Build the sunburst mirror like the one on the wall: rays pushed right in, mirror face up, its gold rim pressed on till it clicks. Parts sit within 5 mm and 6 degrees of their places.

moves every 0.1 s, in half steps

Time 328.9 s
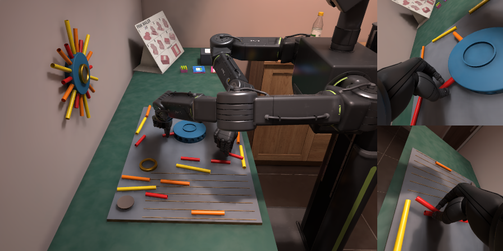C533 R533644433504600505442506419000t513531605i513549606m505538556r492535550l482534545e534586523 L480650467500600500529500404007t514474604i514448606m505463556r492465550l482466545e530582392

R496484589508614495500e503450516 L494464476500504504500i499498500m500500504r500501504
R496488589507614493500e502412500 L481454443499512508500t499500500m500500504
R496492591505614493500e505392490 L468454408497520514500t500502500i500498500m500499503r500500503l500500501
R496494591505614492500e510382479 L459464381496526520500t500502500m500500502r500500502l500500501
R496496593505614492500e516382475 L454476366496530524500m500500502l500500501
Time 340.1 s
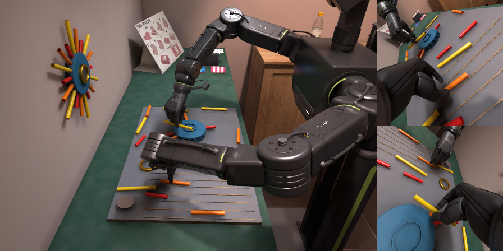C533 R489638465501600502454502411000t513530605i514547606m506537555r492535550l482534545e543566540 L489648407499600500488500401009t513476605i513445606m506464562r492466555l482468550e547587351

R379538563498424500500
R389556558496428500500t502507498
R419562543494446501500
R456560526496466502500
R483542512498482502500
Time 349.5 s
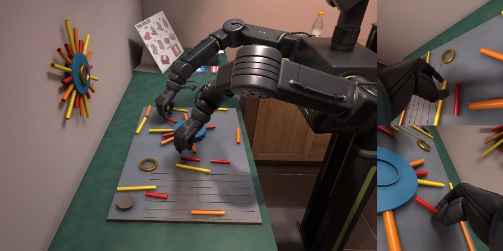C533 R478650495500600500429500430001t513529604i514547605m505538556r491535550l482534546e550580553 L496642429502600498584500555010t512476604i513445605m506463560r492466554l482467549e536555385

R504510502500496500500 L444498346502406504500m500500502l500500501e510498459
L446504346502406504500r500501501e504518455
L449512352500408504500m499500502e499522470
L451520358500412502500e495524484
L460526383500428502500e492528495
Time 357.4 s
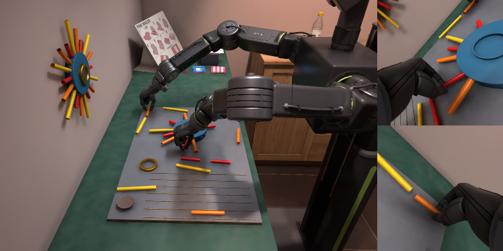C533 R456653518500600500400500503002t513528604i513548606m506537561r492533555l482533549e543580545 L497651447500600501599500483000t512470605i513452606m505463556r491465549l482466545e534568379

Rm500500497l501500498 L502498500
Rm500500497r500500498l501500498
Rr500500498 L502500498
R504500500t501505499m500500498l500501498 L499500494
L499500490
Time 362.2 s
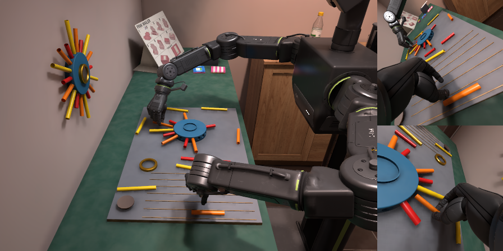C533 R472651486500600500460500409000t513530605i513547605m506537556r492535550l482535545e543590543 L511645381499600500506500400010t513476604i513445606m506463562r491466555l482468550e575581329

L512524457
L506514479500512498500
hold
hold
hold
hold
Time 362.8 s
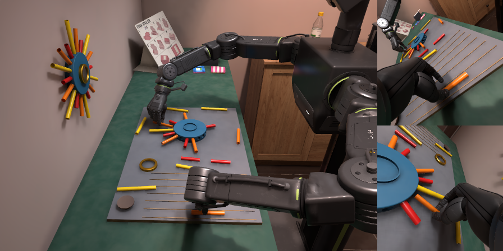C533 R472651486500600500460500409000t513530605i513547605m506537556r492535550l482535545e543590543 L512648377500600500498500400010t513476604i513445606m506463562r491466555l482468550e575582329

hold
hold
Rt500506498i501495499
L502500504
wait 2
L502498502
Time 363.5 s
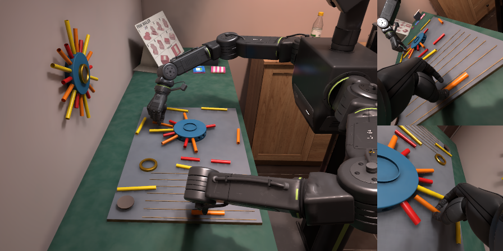C533 R472651486500600500460500409000t513530604i514548606m506537556r492535550l482535545e543590543 L512648378500600500498500400010t513476604i513445606m506463562r491466555l482468550e575582329

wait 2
R504500504 L502506502
R507500505 L500516502498500502500
R508500505 L500522504
R510498501 L503524506t500498500i500505499
R512498499 L503518508t500496500i501507499
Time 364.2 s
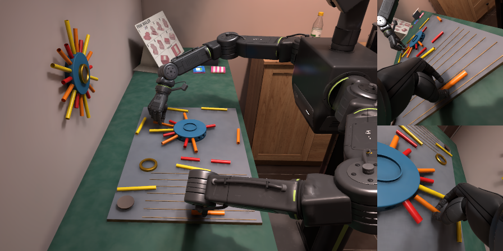C533 R473651487500600500460500409000t513530604i514548606m506537556r492535550l482535545e543590544 L512651378500600500498500400009t513476604i513446606m506463562r491466555l482468550e574583329

R514498497 L503512506t500496500
R514498495500498500500 L502506504t500496500i501504500
R514498495498496500500 Lt500496500i500503500
L502502502t500498499i500502499
R506500497500496500500 Lt500495498i500505498m500500498r500500498l500499498
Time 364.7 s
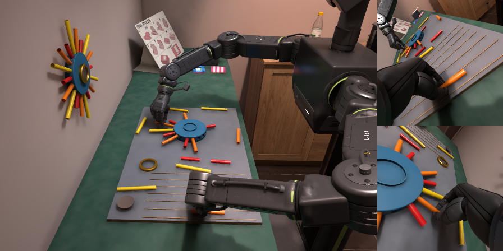C533 R475651486500600500461500408000t513530604i514548606m506537556r492535550l482535545e544590545 L512653379499600500498500400003t513472605i513451605m506463562r491466555l482468550e573584329

R504500500500498500500e498496496 Lm500500497l501500498
Lt501494499i501506499r500500497
Lm500500497l501500498
Lm500500497r500500498
Li501506498r500500498
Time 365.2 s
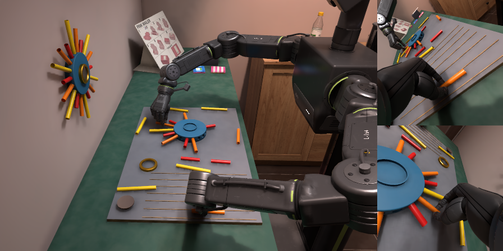C533 R476651486500600500462500408000t513530604i514548606m506537556r492535550l482535545e544589545 L512653379499600500498500400001t513471604i513452605m506463558r492466552l482467547e573584329

R504498498 Lm500500498l500499499
R512498495 L502500500
R517498492 L502498500
R521498492 Lt500496499r500499499l500499499
R520498494t500503499i500497499 L502490502
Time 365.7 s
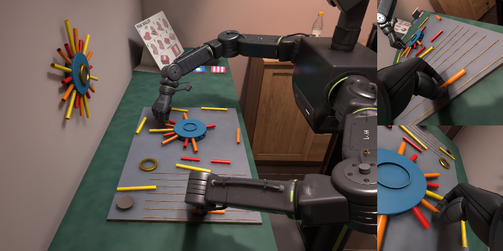C533 R477651485500600500462500408000t513530604i514548606m506537556r492535550l482535545e545589546 L512653379499600500498500400000t513471604i514452605m506463556r492466550l482466545e573584329

R516498495t501500500i500499500 L502478504500496500500
Rt500499500i500501500 L506464524498478500500
R506498499t500498500i500502500 L515454553494450499500t501495498i501505498
Rt500498500i500502500 L521454580492426499500
Rt500497500i500503500 L525462598492410499500e514474495
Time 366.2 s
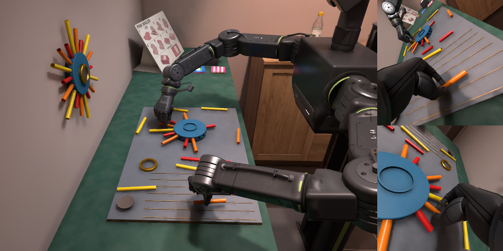C533 R479651484500600500462500408004t513527605i513550606m506537556r492535550l482535545e545589547 L514647385501600496520496402000t513471604i514454605m506463556r492465550l482465545e577581328

R504492502t500497500i500504500 L525470606494402499500
R504482504t500498500m500499503r500499502l500499502 L528476612496398496500e463478517
R513470511500498500500i499502500r500498503l500499503 L526482614498396496500e437488532
R541460529500494500500m500499503r500498503 L526486616498392498500
R571456550500488500500t500498500i499502500m500499503r500499502l500500502 L525486618498388498500
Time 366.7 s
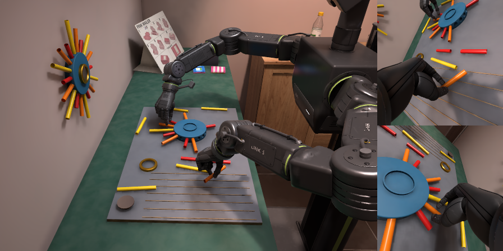C533 R481647485500600500463500407007t513525605i513554606m506536559r492533552l482534547e547587550 L519643407509599492578488438000t513471604i514454605m506463556r492465550l482465545e569578332

R597460572500484500500m500500502r500500502e573476582 L523488620500386498500e359482613
R616472584500480500500m500500502l500500501e590484588 L525490622500384498500e351454652
R625484591500478498500l500500501e604492587 L525494620502384496500e362428687
R631494593500478498500m500501501r500501502l501499502e614500582 L526498616499384494500e386414711
R633500593500478498500e619504574 L528500614501384494500e419414720
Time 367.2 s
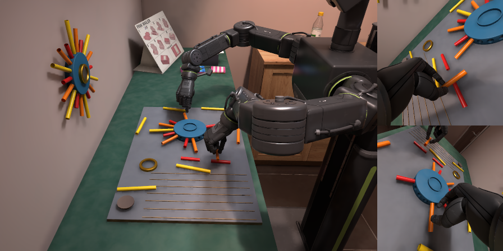C533 R503642502499600500475500403010t513523605i513556606m506536561r492533555l482533549e565584568 L524642431516599502598483512000t513471604i514454605m506463556r492465550l482465545e541568362

R630506591500478498500m499501501e622506564 L530504614501386494500e451420719
R624516585500478498500e619506552 L530508614503386494500e481428715
R611524575500480498500 L530514612505386493500e499452695
R583530555500486498500 L530524608506392495500e498504657
R553530533500490498500 L529532596506402497500
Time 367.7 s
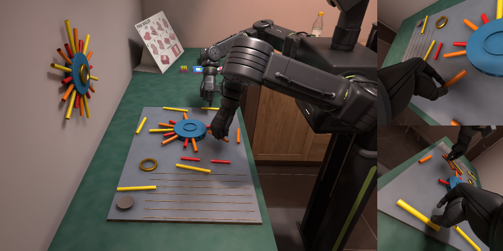C533 R526645519499600500488500401011t513523605i513556606m505537562r492534556l482533550e588585578 L529644455514598517559478578000t513471604i514454605m506463556r492465550l482465545e535556403

R527522516 L522540568506430497500
L514540541504458498500e506518564
L508528517504480500500e510498541
hold
hold
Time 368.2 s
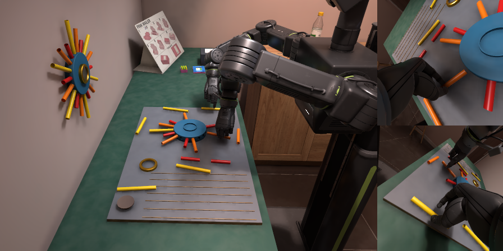C533 R529648521500600500490500400011t513523605i513556606m505537562r492534556l482533550e591585579 L532651465509597523531476592000t513471604i514454605m506463556r492465550l482465545e535560415

hold
hold
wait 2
R502498496
L504498496
hold
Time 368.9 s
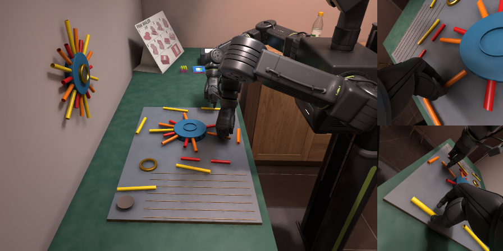C533 R529648521500600500490500400011t513523605i513556606m505537562r492534556l482533550e591585579 L532651465509597523531475592000t513471604i514454605m506463556r492465550l482465545e535560415

hold
hold
R502500498 L500500498
R502508498 L498500496
R504518498 L495502494e493514493
R504522498 L493502495e491518489
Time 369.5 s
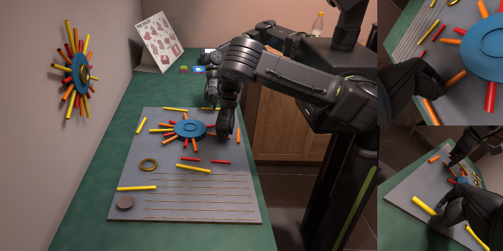C533 R529650521500600500490500400011t513523605i513556606m505537562r492534556l482533550e590586579 L531651464509597523531475592000t513471604i514454605m506463556r492465550l482465545e535560415

R502522498502500502500t500503500i500495500 L492500499e491522489
R502518498t500505500i501493500 L490500501e491524491
R502514498t500505500i501493500 L490498503e493522495
Rt500505500i501492500 L490498503e493520495
Rt500503500i501493499 L490498503500498500500e498510502
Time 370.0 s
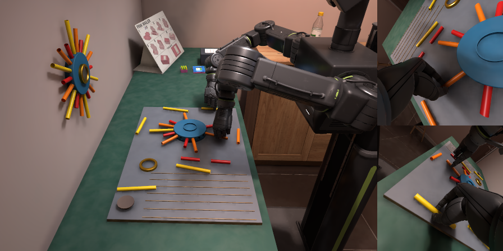C533 R529653520500600500490500400003t513527605i513548607m505537562r492534556l482533550e590586578 L529651465509597523531475592000t513471604i514454605m506463556r492465550l482465545e533564413

Rt500504499i500495498r500500499 Le498508504
Rt501507498i501493497m501500498r500500497l500500498
Ri501496498m501500497
Rt501507498i501497498l500500498
Ri501497498m500500497r500500498l500500498
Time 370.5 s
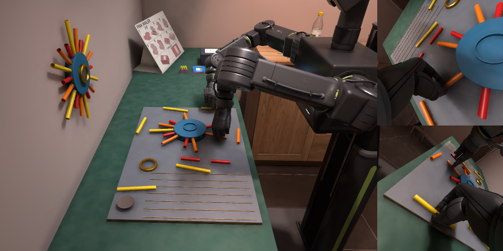C533 R529653520500600501490501400001t513527605i514545606m506537559r492534552l482533547e590586578 L528651465509597523530476592000t513471604i514454605m506463556r492465550l482465545e533565413

hold
L498498500
Ri500498498m500500498r500500498l500501498 L490498503
R502498500 L484500505
L482500506
L484500505t500497499i500502499
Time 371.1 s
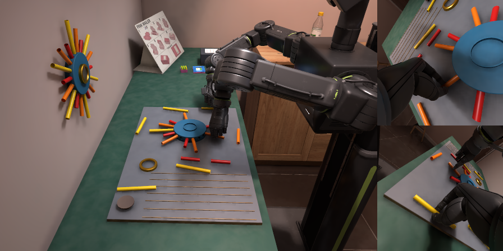C533 R529653521500600501490501400001t513527605i514545606m506537556r492534550l482534545e590586578 L526651466509597523530476592000t513471604i514454605m506463556r492465550l482465545e533566413

Ri501498498m500500499r499501499 L488498503t501500500i500501500
Lt500501500i500499500
Rt501508498 Lt500502500i500498500
R502492496500502500500 Lt500502500i500498500
R500476496500506500500 Lt500502500i500498500
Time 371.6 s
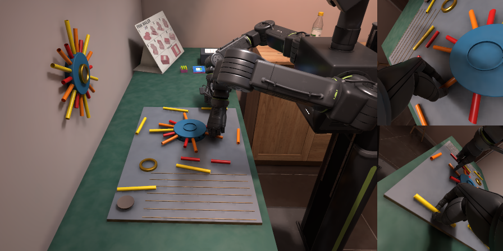C533 R529652520500600500490500401000t513529604i514548605m506537555r491535550l482534545e590586579 L524651466509597523530476592004t513473604i514451605m506463556r492465550l482465545e533566414

R497460490502524500500t500505498i500494498 L500490496500502500500i499497500m500500501r500500501l500500501e504488504
R490448483506552497500 L497478494498504500500i499497500m500501503r500501502e506478501
R486448473510580495500 L484466481496522498500i499497500m500500504r500501504l500500502e507466487
R481456468512602495500 L462458461494548497500m500500504r500501504l501502503e505462463
R477468464511612493500 L440460439490574495500t500502500i500497500e512440455
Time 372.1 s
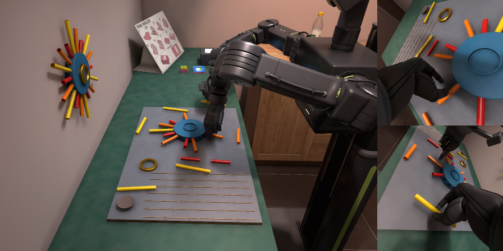C533 R527644517504600506447508415000t513529604i513547605m506537555r491535550l482534545e593584579 L521646463513597519544477587006t513474604i513448605m506464560r492466554l482467548e534561412

R473478462509618493500 L427468422488592495500l500501502e513440445
R473486462507620491500 L420476415486602497500m499500502r500500501e510456431
R471492464507622491500 L418484413484608499500l500500501e505478415
R471498464505624490500 L418488413482610504500l500500501e502496403
R471504464503624490500 L420492413482610506500e503508393
